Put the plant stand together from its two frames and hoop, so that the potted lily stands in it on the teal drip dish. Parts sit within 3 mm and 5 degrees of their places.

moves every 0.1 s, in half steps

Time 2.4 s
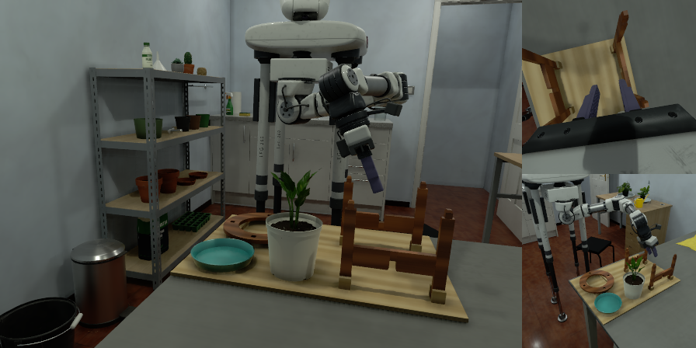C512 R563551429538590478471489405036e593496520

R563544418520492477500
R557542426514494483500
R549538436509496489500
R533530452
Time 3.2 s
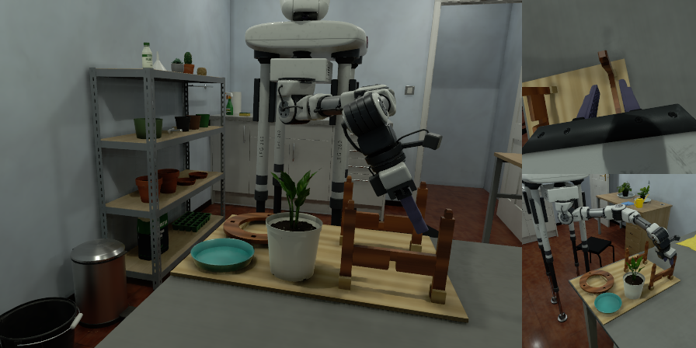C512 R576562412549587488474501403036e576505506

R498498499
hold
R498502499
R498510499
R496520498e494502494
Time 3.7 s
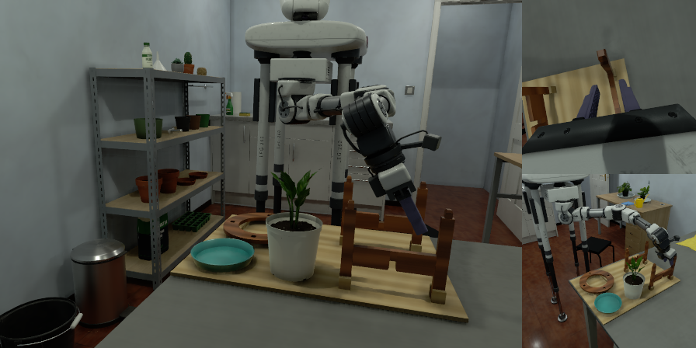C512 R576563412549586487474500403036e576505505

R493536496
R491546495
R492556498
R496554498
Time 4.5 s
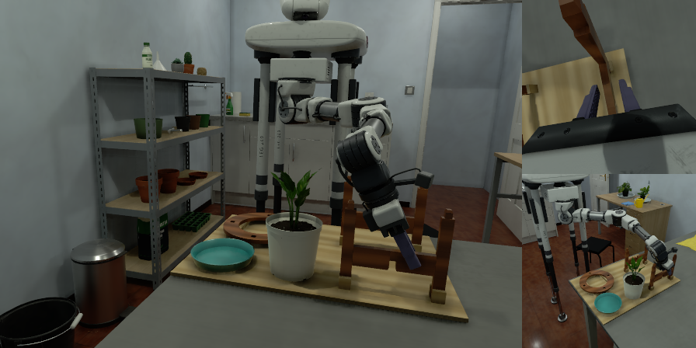C512 R574579412549586487474501403036e574514504

hold
hold
R500498500501500498464
hold
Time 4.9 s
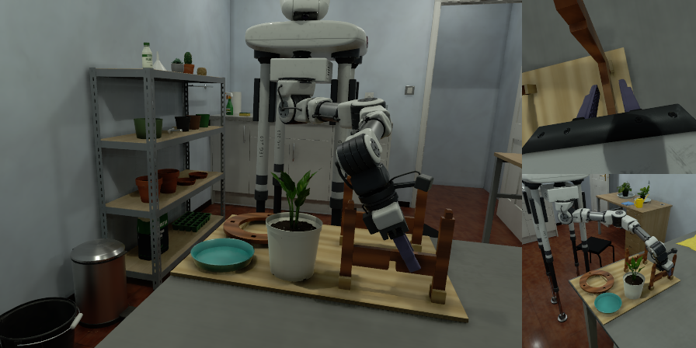C512 R574580412549586488474501403036e574514504

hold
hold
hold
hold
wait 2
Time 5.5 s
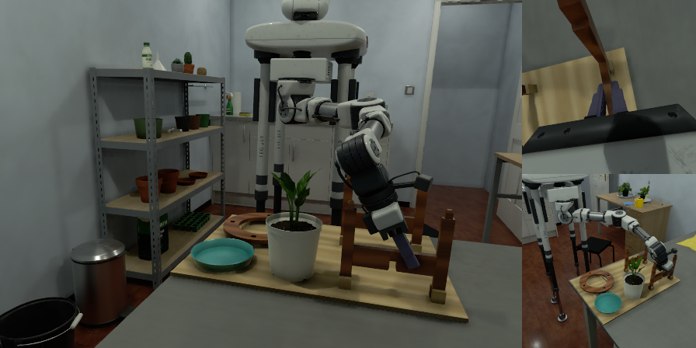C512 R574580412549586488474501403011e574514504

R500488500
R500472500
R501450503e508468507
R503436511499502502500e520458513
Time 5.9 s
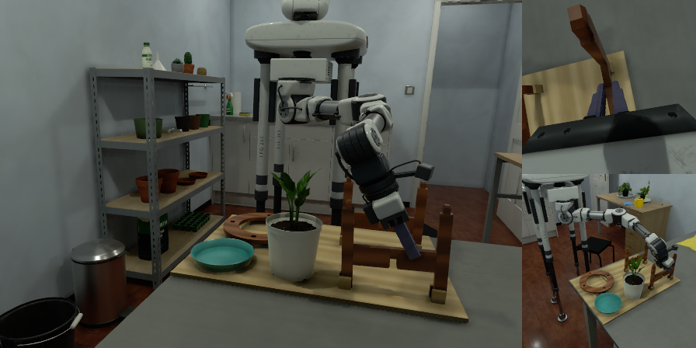C512 R574573412549586487474501403013e574511504

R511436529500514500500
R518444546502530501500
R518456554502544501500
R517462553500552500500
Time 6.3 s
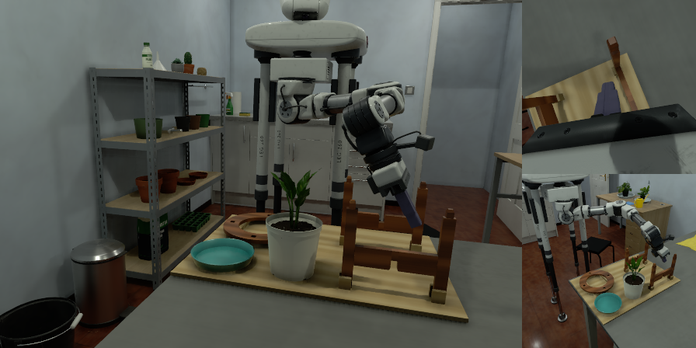C512 R577563421545586477453501412000e587503514

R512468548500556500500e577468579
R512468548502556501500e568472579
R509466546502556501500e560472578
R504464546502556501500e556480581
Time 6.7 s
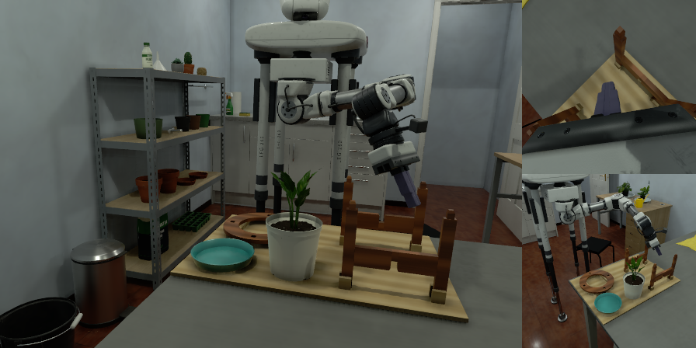C512 R579556430533587462423501436000e602497530

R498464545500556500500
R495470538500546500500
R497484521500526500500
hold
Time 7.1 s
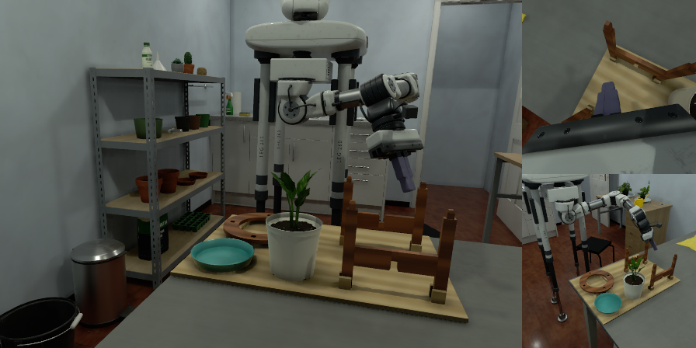C512 R578551436522586455409501458000e609495542

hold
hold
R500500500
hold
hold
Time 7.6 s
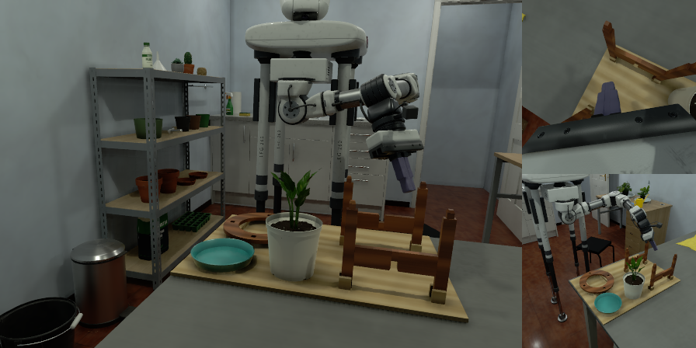C512 R578551436522587455409501458000e609495542

R498506487500496500536
R496510475502492501500
R493516467503480504500
R494516465504468505500
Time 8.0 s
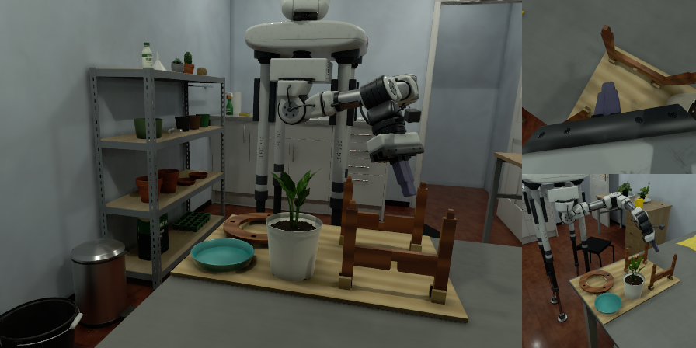C512 R578552433523587457411501454000e607496537

R494518465504462505500
R493518467504460502500
R494518469502460501500
R494514469502460501500e454502447
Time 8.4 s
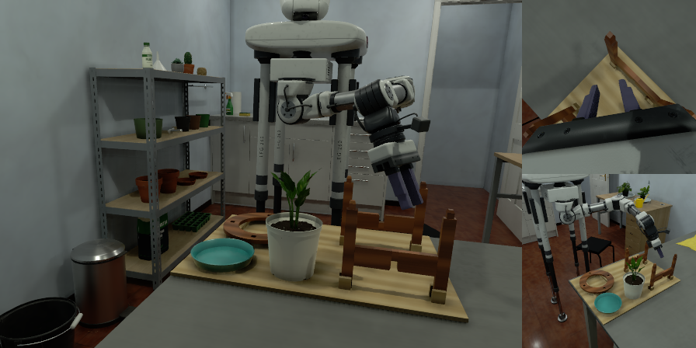C512 R577556425532589467428500430036e599499526

R496516470500460500500
R497516469501460498500
R496520470499460497500
R495518468499462497500
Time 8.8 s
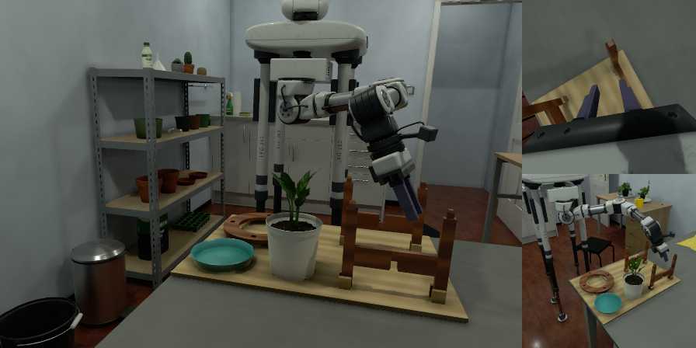C512 R576560419540589478451501413036e589501515

R495520468497462496500
R495524468497464494500
R495524472497474494500
R495522479497486496500
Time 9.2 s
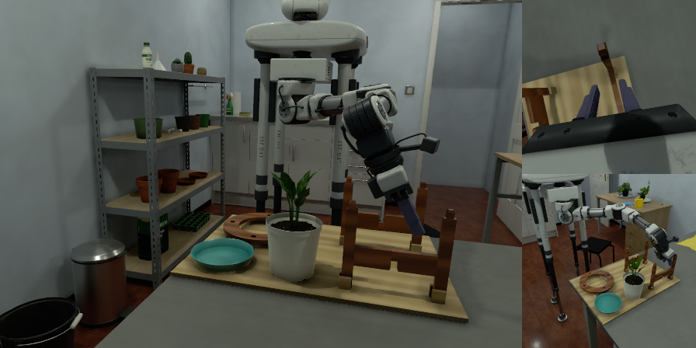C512 R575564413548587487472501404036e577505506

hold
hold
R500500500500500500500
hold
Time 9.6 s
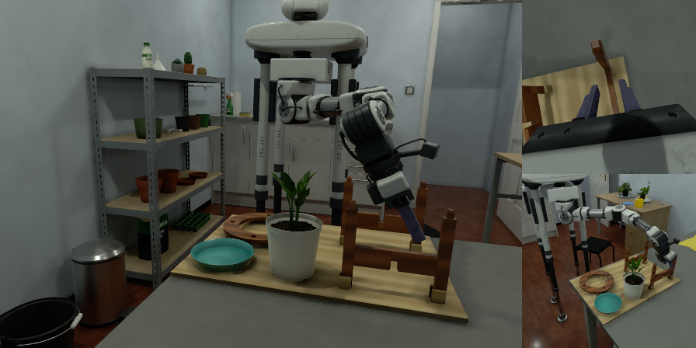C512 R575566412548587488475500403036e575506505

hold
R500510500
R500522500
R501540498e498516499
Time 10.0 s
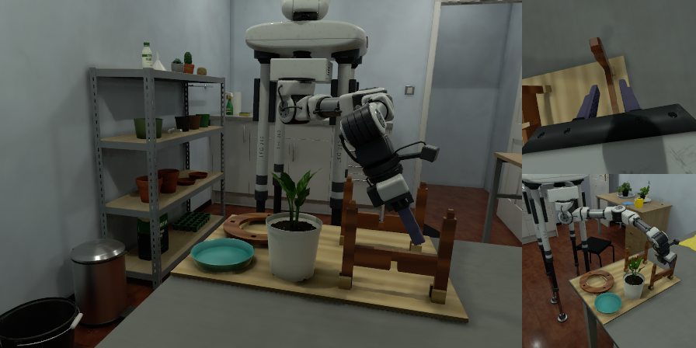C512 R575568412548587488475501403036e575508505

R499550497e494520494
R499550497e495518497
R500544500e498520499
R500532500
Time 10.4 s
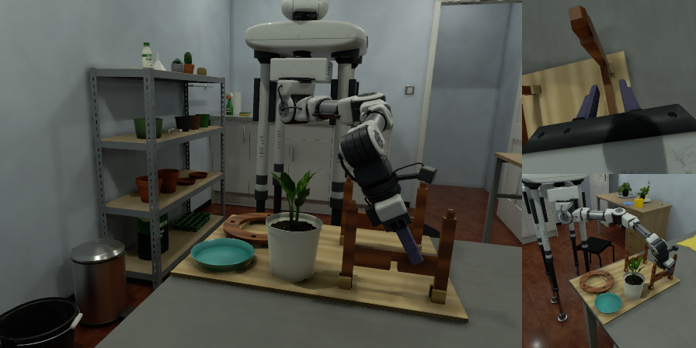C512 R575577411548587488475501403036e574511504

R500524500
hold
hold
hold
R500500500500500500464
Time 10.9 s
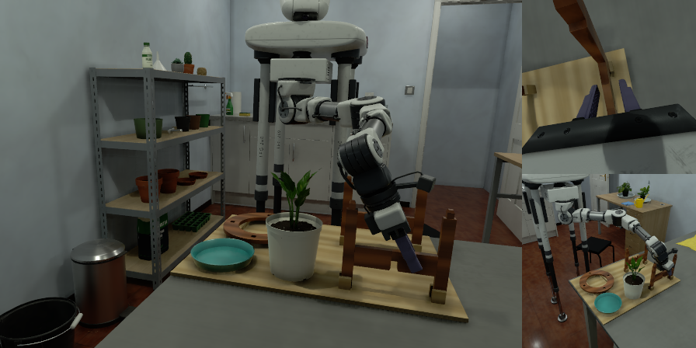C512 R575580411548587488475501403036e574513504

hold
hold
hold
hold
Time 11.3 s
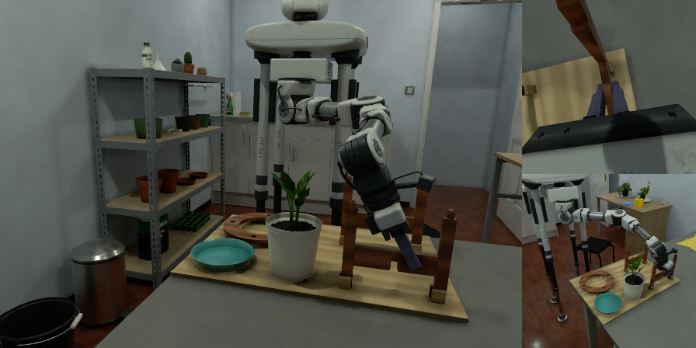C512 R575580411548587488475501403012e574513504

hold
R500500500
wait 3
R500488500
R500472500
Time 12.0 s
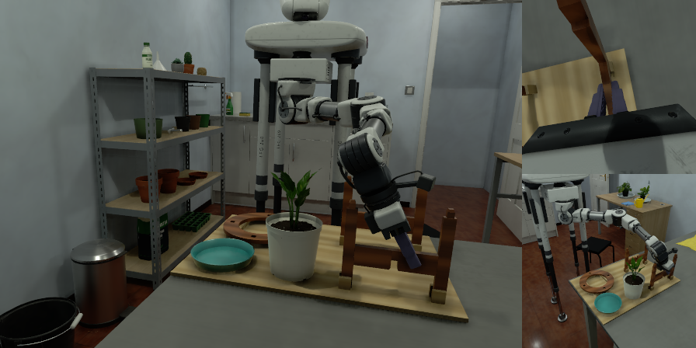C512 R575579411549587488474501403011e574513504

R502452505
R502442513500502500500
R509438530500512500500
R514442549501524498500
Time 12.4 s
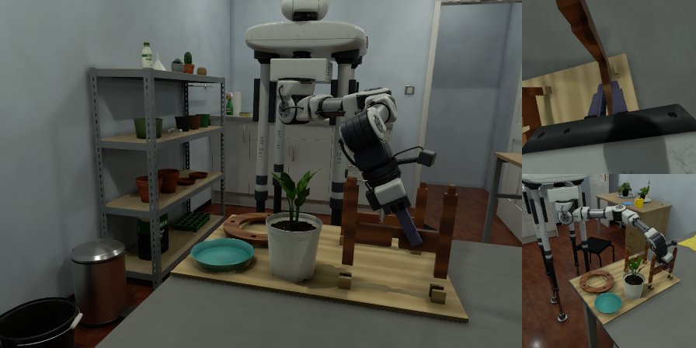C512 R575569414548587486472500404011e578507507

R517448553500538500500e582448566
R514452549502548501500e578454570
R512456545503554499500e573464575
R508458543500558500500e568470576
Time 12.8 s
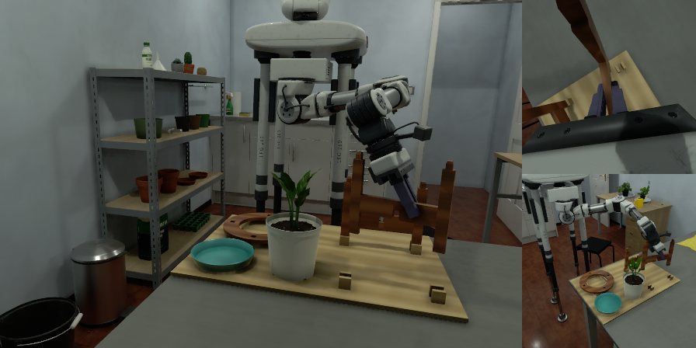C512 R578559425541586471440501420011e594499521

R506460542500558500500
R505462544500558500500
R503468549502558501500
R501476553502558501500
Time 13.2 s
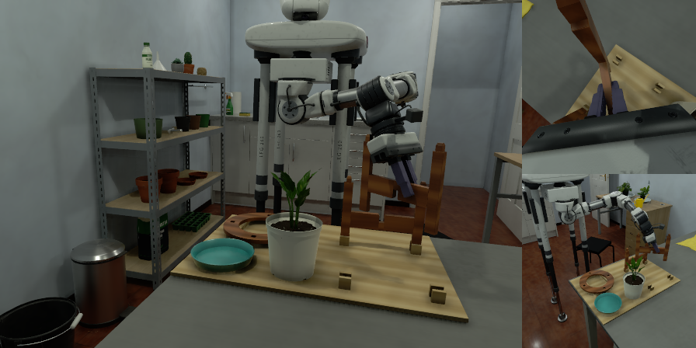C512 R579552435526587457413501450011e606495537

R496486557502556501500e545500584
R493498558500556500500e540508581
R491512559500556500500e536518579
R489524558502558501500e531528572
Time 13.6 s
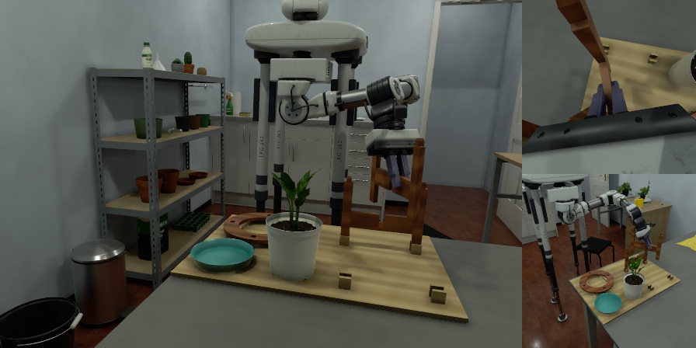C512 R577552446507587450401501487011e614496554

R488534555502558501500
R487542552502554501500
R487552548500544500500
R489556540501532498500
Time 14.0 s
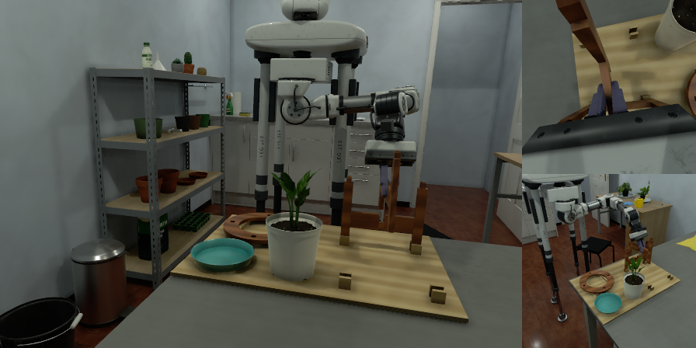C512 R575561456490587451402500521011e619505566

R494550527
R497536514502506501500
R500518504
R499506502
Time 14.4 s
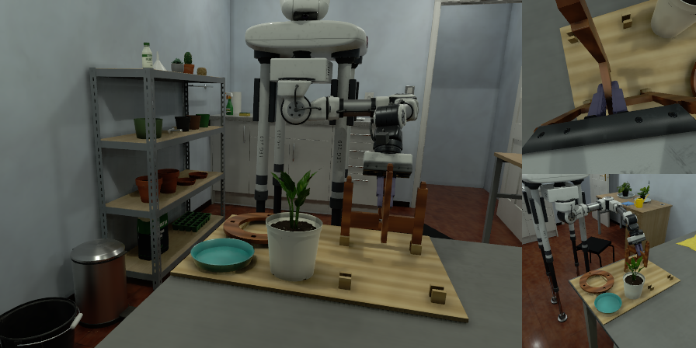C512 R574567459487587452403500526011e620510569

hold
hold
R500508500e500494500
R500516500
R497522501
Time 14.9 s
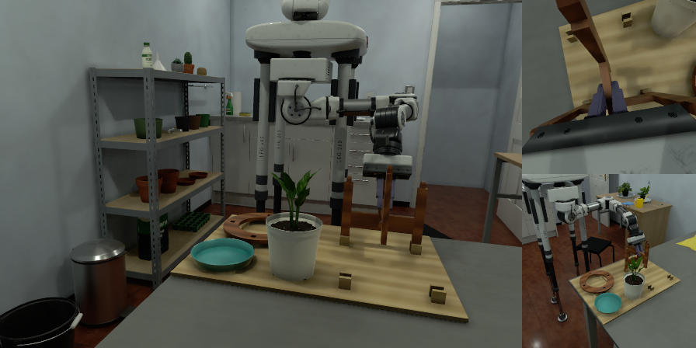C512 R574568459487587452403500526011e620509569

R497524501
R499528502
R500528500502498501500
R500528500
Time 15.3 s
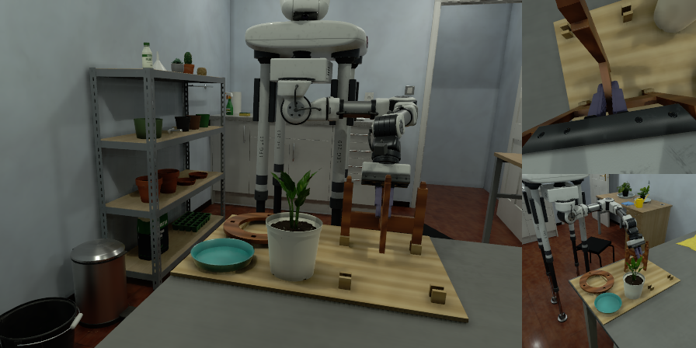C512 R573574459487587453403499526011e620513569

R500526500
R502526501
R503522499
R500518500
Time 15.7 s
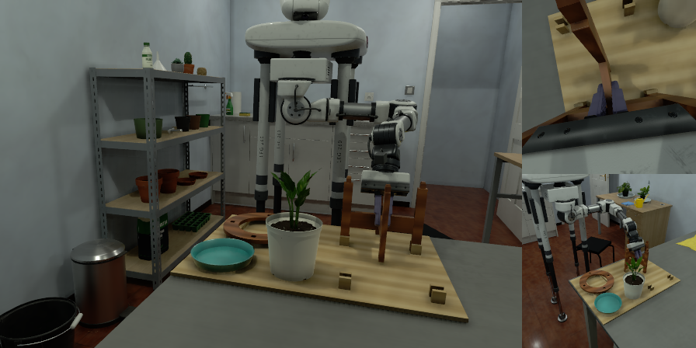C512 R573579459487587453403499525011e620516568

R500514500
hold
hold
R500500500500500500500
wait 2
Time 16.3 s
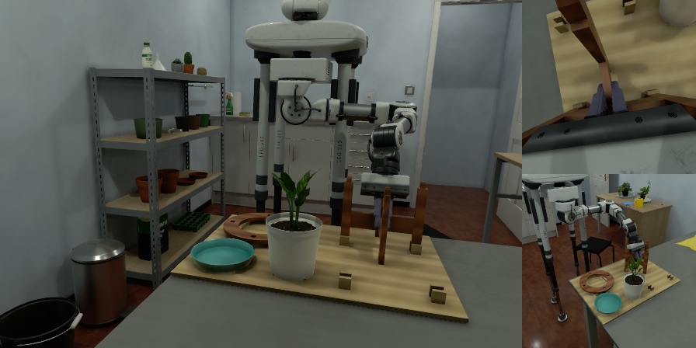C512 R573580459487587452403499525011e620516568

hold
R500500500500500500520
hold
hold
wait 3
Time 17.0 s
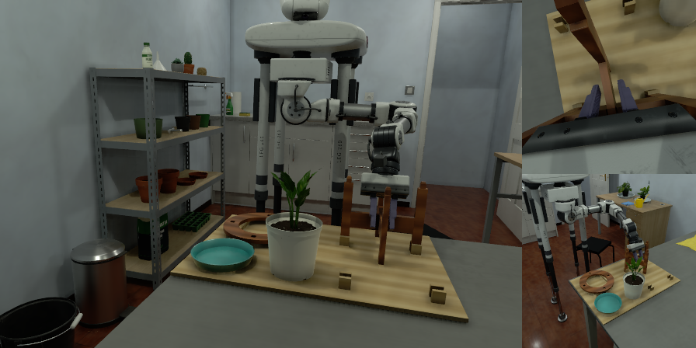C512 R573580459487587452403499525031e620516568

hold
hold
R500490500
R499474502
R493448501
